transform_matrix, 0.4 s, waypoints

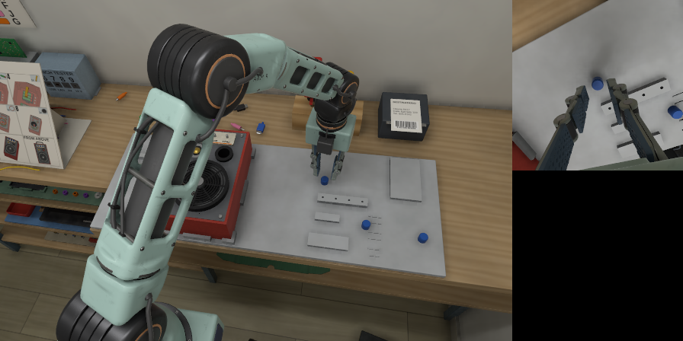R 502 -270 69, 0 0 -100, -19 -98 0, 32. Base. Camera -47 -259 862, 55 17 -82, 17 -98 -9
matrix: 0.982 -0.188 -0.004 0.502 -0.188 -0.982 0.002 -0.270 -0.005 -0.001 -1.000 0.069; gripper: 0.032
base: 0.000 0.000 0.000

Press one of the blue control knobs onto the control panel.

matrix: 0.982 -0.189 -0.003 0.502 -0.189 -0.982 -0.001 -0.270 -0.002 0.002 -1.000 0.052
